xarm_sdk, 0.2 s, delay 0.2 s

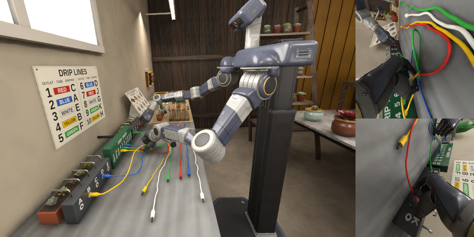R 678 -360 34, 67 -13 -73, 0 99 -17, 0, tips 19 35 106, 20 53 108, 7 45 62, -10 42 56, -22 42 51. L 592 -16 5, 66 0 -75, 0 100 0, 1, tips 14 -34 107, 19 -57 108, 7 -44 66, -10 -42 57, -22 -41 52. Base. Camera 366 846 458, 3 -95 -30, -100 -2 -4
right.set_servo_cartesian([677.5, -359.6, 34.5, -166.9, 41.0, -171.1])
right.set_gripper_position(0)
right.move_thumb(19.1, 34.7, 106.1)
right.move_index(20.2, 53.4, 108.4)
right.move_middle(6.6, 45.2, 62.2)
right.move_ring(-10.4, 42.1, 55.9)
right.move_little(-21.8, 41.5, 51.2)
left.set_servo_cartesian([591.8, -15.8, 5.3, -179.8, 41.3, -179.7])
left.set_gripper_position(11)
left.move_thumb(14.1, -34.3, 106.8)
left.move_index(18.7, -57.1, 108.5)
left.move_middle(6.8, -43.9, 65.7)
left.move_ring(-9.9, -42.1, 57.4)
left.move_little(-22.0, -41.2, 52.1)
base.move(0.0, 0.0, 0.0)

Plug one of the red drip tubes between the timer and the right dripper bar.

right.set_servo_cartesian([680.0, -360.6, 33.6, -166.8, 41.1, -171.1])
right.set_gripper_position(5)
right.move_thumb(18.6, 45.9, 100.6)
right.move_index(21.0, 40.8, 100.5)
right.move_middle(6.6, 44.4, 62.7)
right.move_ring(-10.6, 42.4, 55.6)
right.move_little(-21.3, 41.5, 51.2)
left.set_servo_cartesian([590.4, -16.0, 0.2, -180.4, 41.0, -180.1])
left.set_gripper_position(103)
left.move_thumb(18.8, -27.8, 106.1)
left.move_index(17.5, -66.1, 107.2)
left.move_middle(6.5, -42.7, 73.2)
left.move_ring(-9.9, -40.9, 64.4)
left.move_little(-21.0, -39.2, 59.1)
